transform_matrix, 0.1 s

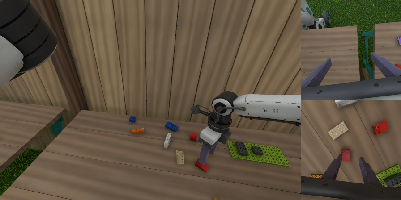R 526 -177 51, 0 0 -100, 74 -68 0, 54. L 329 501 256, 0 0 -100, 0 100 0, 128. Base. Camera 158 10 552, 83 9 -56, 11 -99 0
right matrix: 0.675 0.738 0.002 0.526 0.738 -0.675 -0.005 -0.177 -0.002 0.005 -1.000 0.051; gripper: 0.054
left matrix: -1.000 0.000 0.000 0.329 0.000 1.000 0.001 0.501 0.000 0.001 -1.000 0.256; gripper: 0.128
base: 0.000 0.000 0.000

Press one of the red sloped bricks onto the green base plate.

right matrix: 0.608 0.794 -0.003 0.518 0.794 -0.608 -0.001 -0.160 -0.003 -0.002 -1.000 0.049
